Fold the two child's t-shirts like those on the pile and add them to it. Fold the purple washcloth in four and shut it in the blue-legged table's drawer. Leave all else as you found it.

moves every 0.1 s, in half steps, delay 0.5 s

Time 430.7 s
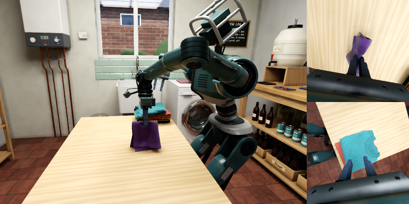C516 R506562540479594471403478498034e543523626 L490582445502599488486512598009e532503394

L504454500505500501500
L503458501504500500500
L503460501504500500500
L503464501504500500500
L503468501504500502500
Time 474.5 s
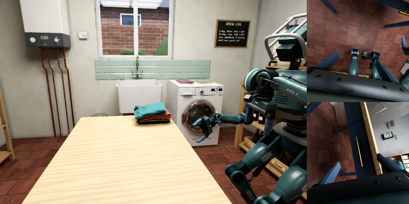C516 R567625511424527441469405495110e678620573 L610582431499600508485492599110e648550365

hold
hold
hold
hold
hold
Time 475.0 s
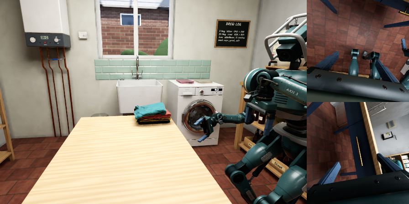C516 R568625512424527441469405495110e678620573 L610582431499600508485492599110e648550365

hold
hold
hold
hold
hold
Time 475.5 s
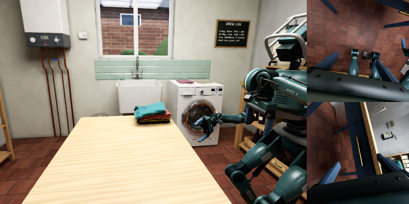C516 R568625512424527441469405495110e678620573 L610582431499600508485492599110e648550365

done
